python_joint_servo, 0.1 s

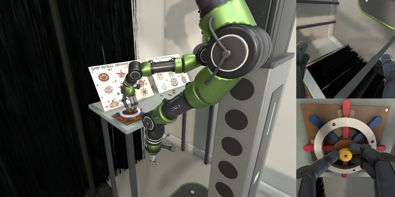R joints -46 10 76 -28 -57 -131, 449 104 848, -3 1 -100, -99 -11 3, 16, tips 0 -19 145, 12 15 146, -12 15 146. L joints 2 -40 91 1 -43 -72, 177 138 738, 34 -60 -72, -17 71 -68, 126, tips 0 75 145, 12 -74 147, -12 -74 147. Torso joints 761. Base. Camera -269 586 1225, 71 -62 -35, -67 -74 -4
right.servo_j([-0.802, 0.166, 1.319, -0.486, -0.986, -2.280])
right.gripper.move(0.016)
right.move_thumb(0.000, -0.019, 0.145)
right.move_index(0.012, 0.015, 0.146)
right.move_middle(-0.012, 0.015, 0.146)
left.servo_j([0.037, -0.694, 1.589, 0.013, -0.744, -1.251])
left.gripper.move(0.126)
left.move_thumb(0.000, 0.075, 0.145)
left.move_index(0.012, -0.074, 0.147)
left.move_middle(-0.012, -0.074, 0.147)
torso.move(0.761)
base.move(0.000, 0.000, 0.000)

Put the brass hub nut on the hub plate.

right.servo_j([-0.848, 0.262, 1.187, -0.673, -1.321, -1.676])
right.gripper.move(0.002)
right.move_thumb(0.000, -0.009, 0.142)
right.move_index(0.012, 0.008, 0.144)
right.move_middle(-0.012, 0.007, 0.143)
